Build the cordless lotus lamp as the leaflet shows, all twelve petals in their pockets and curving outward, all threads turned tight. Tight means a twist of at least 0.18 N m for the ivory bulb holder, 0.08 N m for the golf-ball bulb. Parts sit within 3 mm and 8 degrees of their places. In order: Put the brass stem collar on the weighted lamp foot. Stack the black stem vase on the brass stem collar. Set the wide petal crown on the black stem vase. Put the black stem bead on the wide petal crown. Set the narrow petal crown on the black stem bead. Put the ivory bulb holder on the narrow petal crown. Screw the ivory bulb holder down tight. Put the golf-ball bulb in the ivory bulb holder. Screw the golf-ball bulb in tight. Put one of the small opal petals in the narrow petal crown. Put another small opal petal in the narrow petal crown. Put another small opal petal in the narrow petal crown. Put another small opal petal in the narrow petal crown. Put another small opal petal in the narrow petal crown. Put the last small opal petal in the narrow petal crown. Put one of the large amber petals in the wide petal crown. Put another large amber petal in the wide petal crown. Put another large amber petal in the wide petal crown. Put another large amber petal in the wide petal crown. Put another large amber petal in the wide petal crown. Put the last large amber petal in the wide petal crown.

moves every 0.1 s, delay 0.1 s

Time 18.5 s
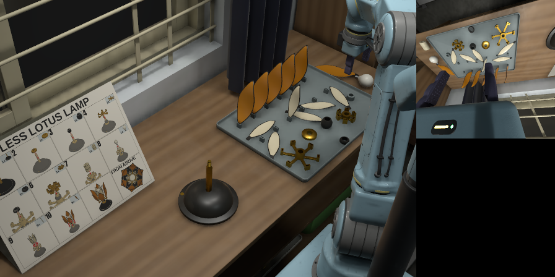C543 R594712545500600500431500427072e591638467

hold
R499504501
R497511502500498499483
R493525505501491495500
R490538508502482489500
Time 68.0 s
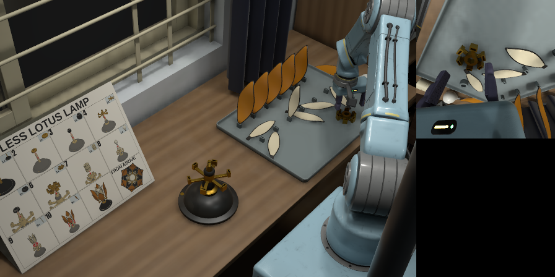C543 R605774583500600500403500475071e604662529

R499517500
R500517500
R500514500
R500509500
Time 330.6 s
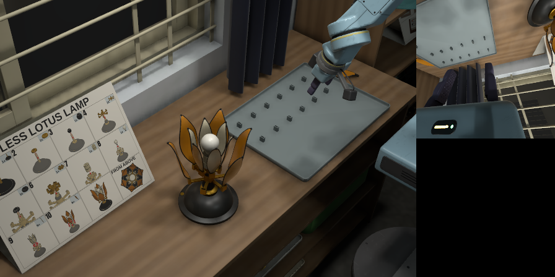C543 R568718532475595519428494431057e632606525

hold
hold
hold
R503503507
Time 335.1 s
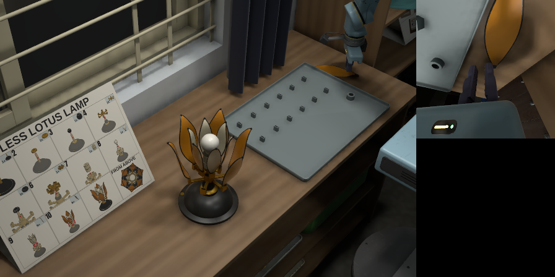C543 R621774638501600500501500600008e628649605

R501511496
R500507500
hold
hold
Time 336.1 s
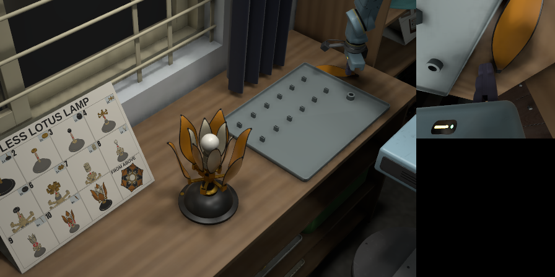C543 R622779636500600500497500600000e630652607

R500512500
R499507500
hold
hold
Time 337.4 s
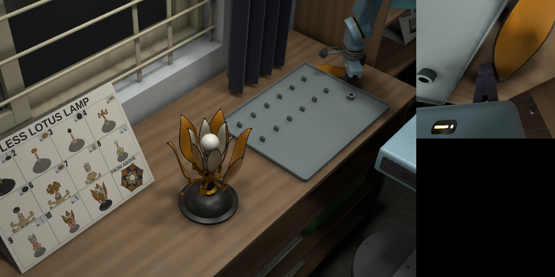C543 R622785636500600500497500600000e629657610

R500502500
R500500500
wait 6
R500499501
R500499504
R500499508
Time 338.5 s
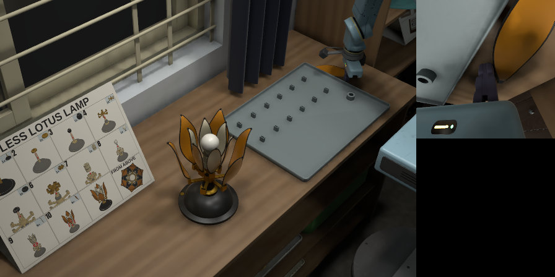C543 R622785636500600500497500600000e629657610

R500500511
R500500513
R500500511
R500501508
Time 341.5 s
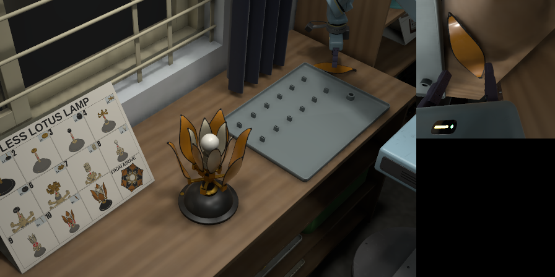C543 R614776660509600498515500599068e618665607

R502517500
R502514500
R501509500
R500506499
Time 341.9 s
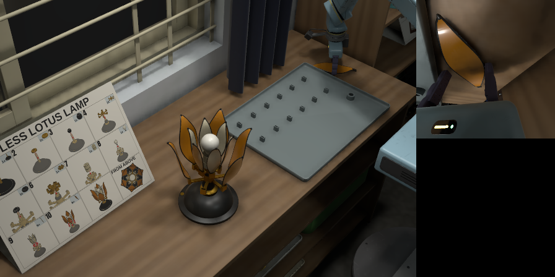C543 R614784660509600498514500599068e618670609

R500503500
R500501500500500500495
hold
R500501499
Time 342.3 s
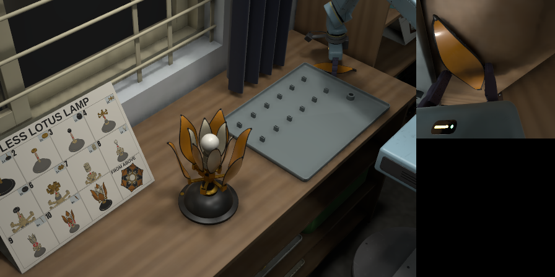C543 R615785660509600498514500599067e618671610

hold
hold
R500501499500500500460
R500501499500500500460
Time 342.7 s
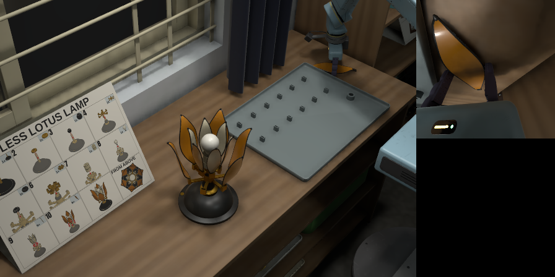C543 R615785660509600499514500599061e618671610

R500501499500500500460
R500501499500500500490
R500501499500500500490
R500501499500500500490
hold
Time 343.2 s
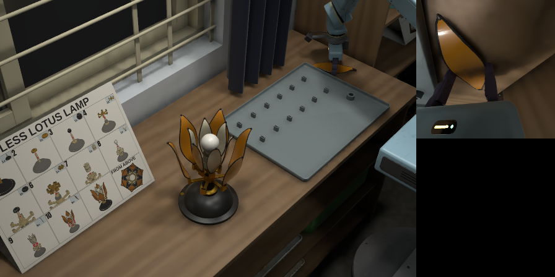C543 R615785660509600499514500599056e618671610

hold
R500494500e504494500
R499485498499499501500
R492473489495496505500
R483466478491491509500
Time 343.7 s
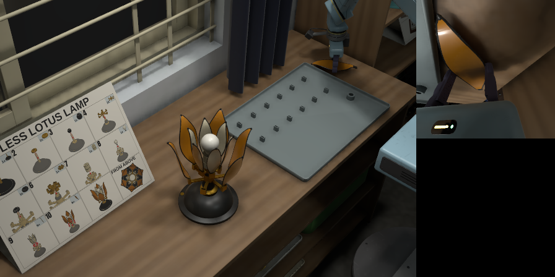C543 R614781659508600497513502599056e620668609

R474465466486485516500
R467469457482481523500
R463473453481479527500
R461476451483479529500
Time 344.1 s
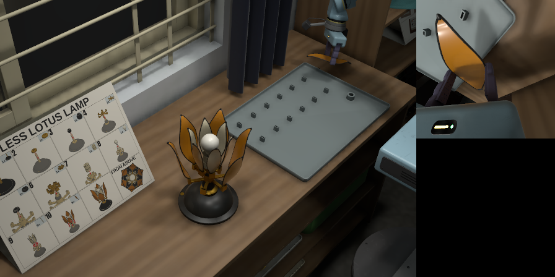C543 R602766643484595475486523596056e631655609

R460479449485480532500e540505517
R460481448486482534500e539516520
R460484449488484535500e536527522
R461486450490486536500
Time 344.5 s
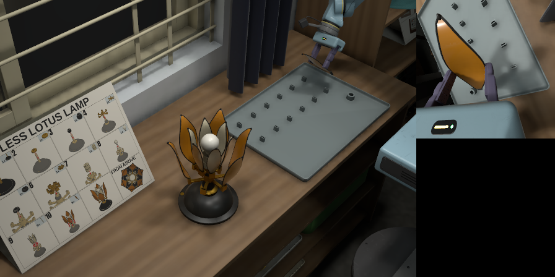C543 R584758620455572447447526580056e647656616

R464489453492489535500
R467494458493492531500
R475502467495496521500
R484511479498499511500
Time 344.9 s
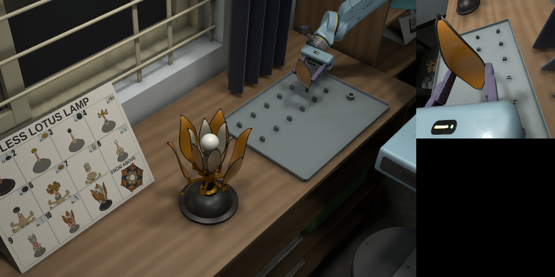C543 R569755600438539432428504569056e657675625

R492514489
R497512496
R500507500
hold
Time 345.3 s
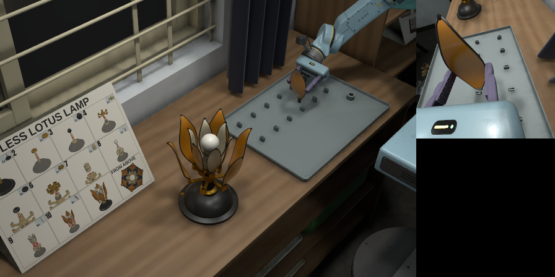C543 R566760596436535432427500569056e657685627

hold
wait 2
R503501498500499501500
R506502496
R507502495501499501500
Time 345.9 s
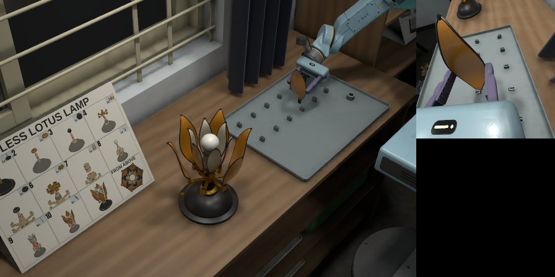C543 R567760596436534431427500568056e657685627

R507502495
R504503498500499500500
R501504500
R500505500
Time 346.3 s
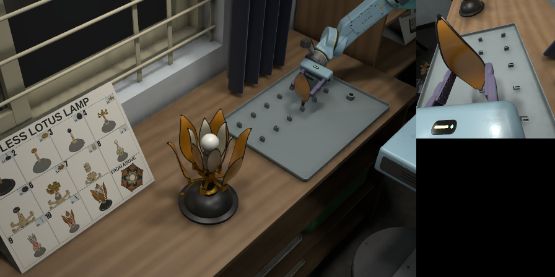C543 R569761594437534431426499567056e659686628

R500506500
hold
R500501500
hold
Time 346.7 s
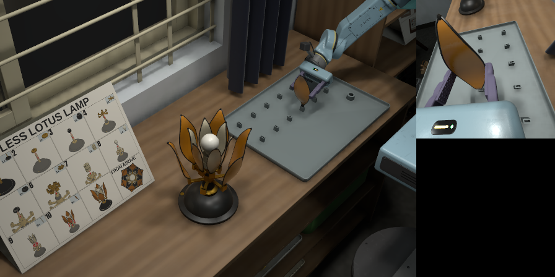C543 R569763594437534431426499567056e659688628

hold
R500504500
R500507500500500500510
R499505501
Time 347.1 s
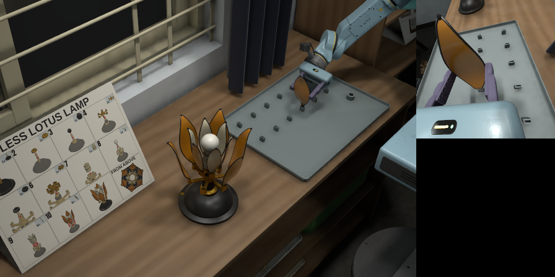C543 R569764594437534431426499567056e659688628

hold
R499500501
R498500502501500499500
R498500501504500497500
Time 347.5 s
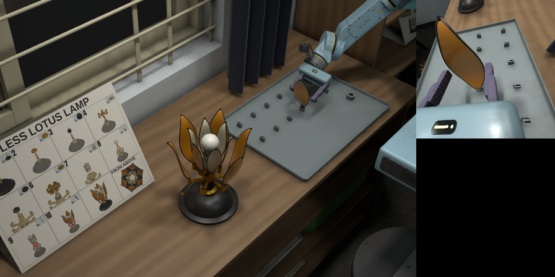C543 R569765595437535431426499567067e658689628

R499499500508500493500
R499498499514500487500
R499497498519500481500
R499497498521501479500
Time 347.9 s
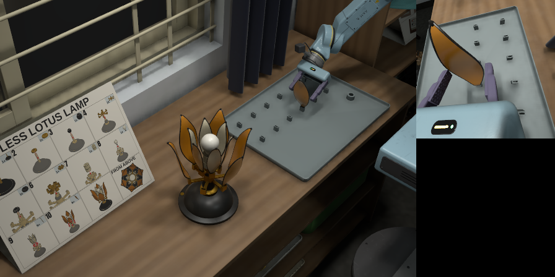C543 R568765595444554438426499567067e652679625

R499497498522501479500
R499497499522500480500e449449454
R499497499522500479500e449457449
R500498499520501480500e451466447
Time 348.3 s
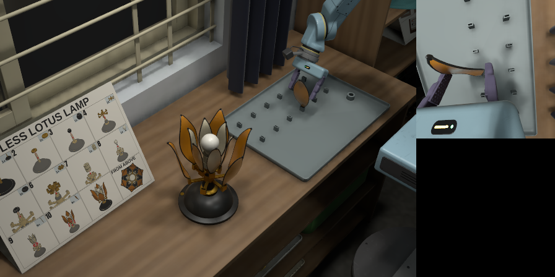C543 R568763594465586462426500567067e631653609

R499497499518501482500e453475446
R500498499518500483500e455482445
R500499500518500483500e457489444
R500500500518500483500e459496445
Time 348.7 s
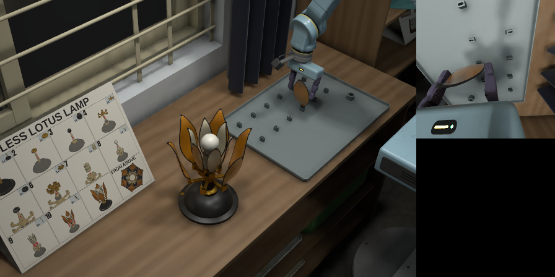C543 R568762594489599488426500568067e612641585

R500500500519501482500e460502444
R501501500520501481500e461509445
R501501501518500483500e468513454
R501500501515500487500
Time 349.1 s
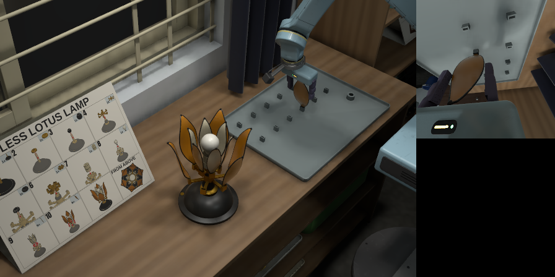C543 R568762594515598516427500568067e595641562

R502501500509501492493
R502501499
R502501500501500498460
R501500499500500499460
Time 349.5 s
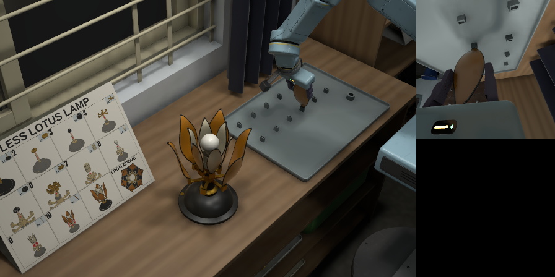C543 R569761594524593527427499569057e589645551

R501501499500500500460
R501500499500500500490
R501500499500500500490
R500500500500500500490
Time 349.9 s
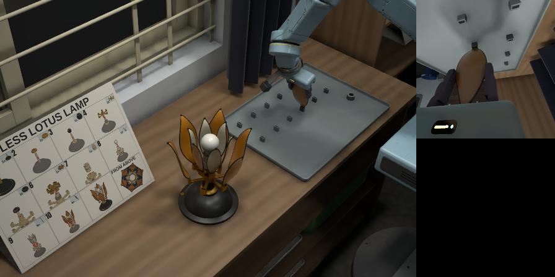C543 R569761594524593527427499569054e588645550

hold
hold
hold
R500496500
R500492500
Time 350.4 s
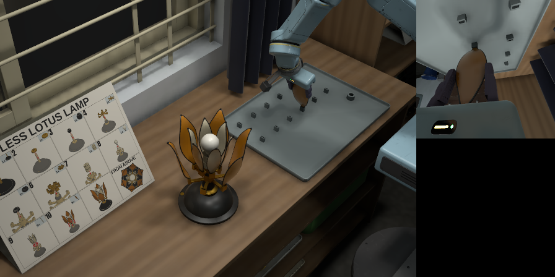C543 R569761594524593527427499569054e588645550

R500488500
R500487500
R500487500
R500490500
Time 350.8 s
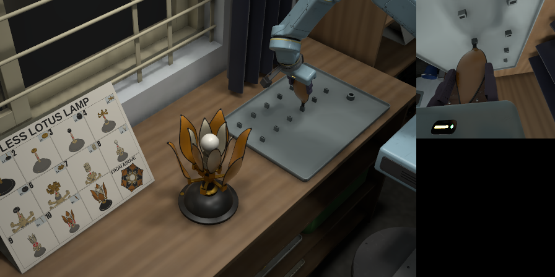C543 R569757594524593527427499569054e591642550

R500494500
hold
hold
hold
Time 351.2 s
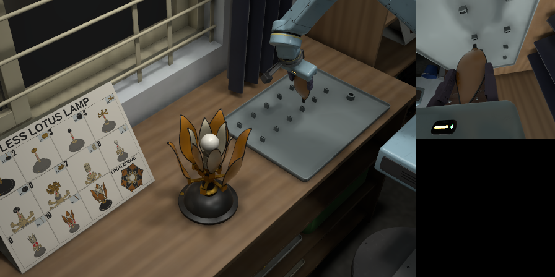C543 R569754594524593527427499569054e592640549

hold
R499495501
R498488502
R496479504e511488503
R494470505
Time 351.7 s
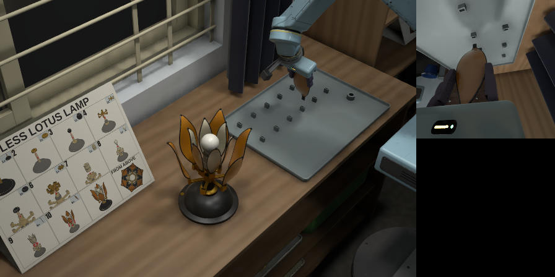C543 R568750594524593527427499569054e593638549

R494463507
R493458507
R492455508
R491454508
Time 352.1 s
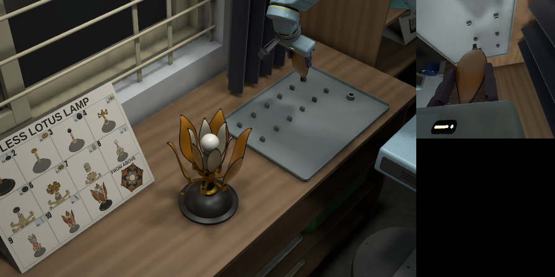C543 R565733597524593527427499569054e600631549

R491455508
R492457508
R493461507
R494466506
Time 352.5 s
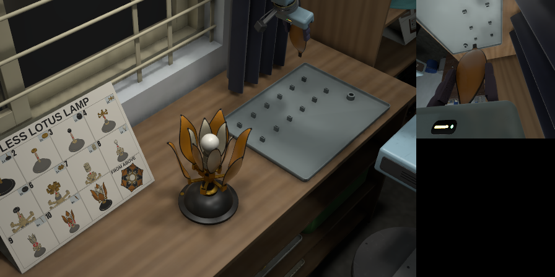C543 R561714601524593526427499569054e607624548

R495476505
R497485503
R499494501
hold
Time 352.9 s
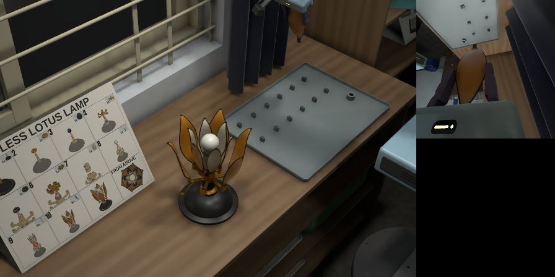C543 R560704602524593527427499569054e609622548

hold
hold
R500500500
B500504500
B500512500
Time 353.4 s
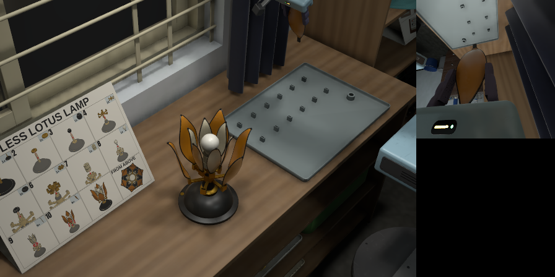C543 R560704602524593527427499569054e609622548

B500521500
B500530500
B500537500
B501544499
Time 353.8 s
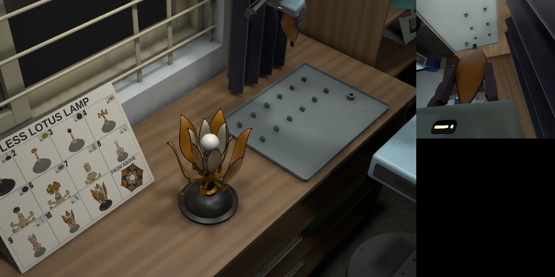C543 R553704595524593527427499569054e603622542

B501550499
B500555500
B500560500
B500563499
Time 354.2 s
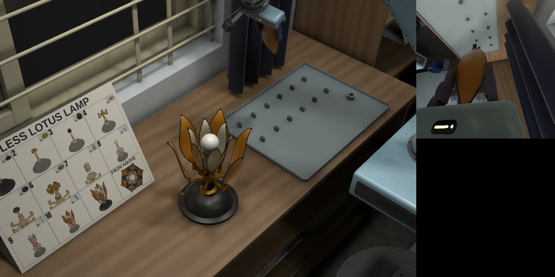C543 R537704578524593527427499569054e589622526

B500565499
B500567500
B500567500
B501565499
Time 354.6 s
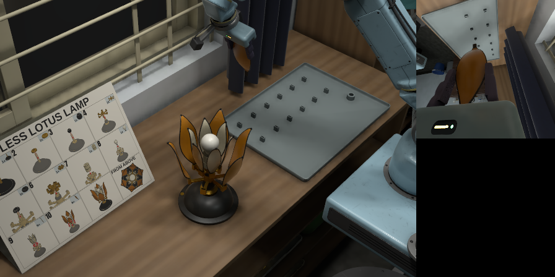C543 R517704557524593527427499569054e569622505

B501563499
B499561499
B499556500
B501549500
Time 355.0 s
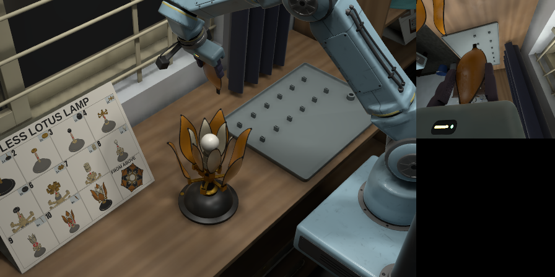C543 R498704536524593527428499569054e550622484

B501544500
B500537499
B499531499
B500522500
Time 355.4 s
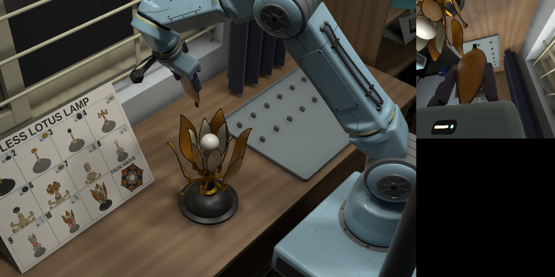C543 R486704523524593527428499569054e536622470

B501514500
hold
hold
hold
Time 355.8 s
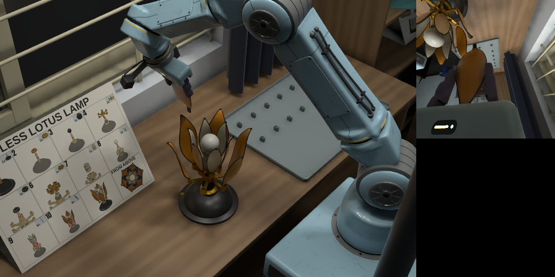C543 R482704520524593527428499569054e531622465

hold
hold
hold
R497494499
R494486496500499500500
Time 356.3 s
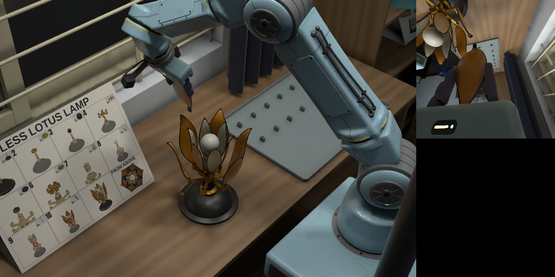C543 R482704520524593526428499569054e531622465

R491478489500497500500
R488475480499494501500
R489483466499492501500
R493495456499491501500
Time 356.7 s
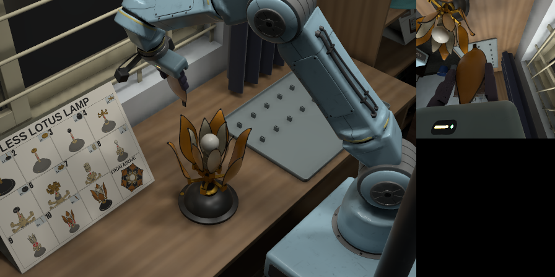C543 R479696515522594527424499566054e533620462

R499510451499490501500
R504521449498488501500
R509530452499488500500
R513534457499489500500
